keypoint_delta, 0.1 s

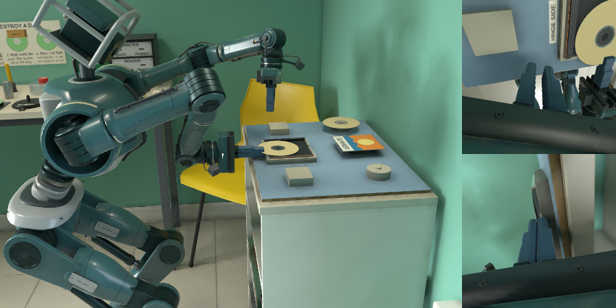R 63 505 1258, 100 3 4, -3 100 0, 0. L 106 428 1424, -7 98 -21, -24 -22 -94, 10. Base. Camera 537, -1 38 93, 100 4 0

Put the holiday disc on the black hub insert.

R500500500500485500499515500 B500500500
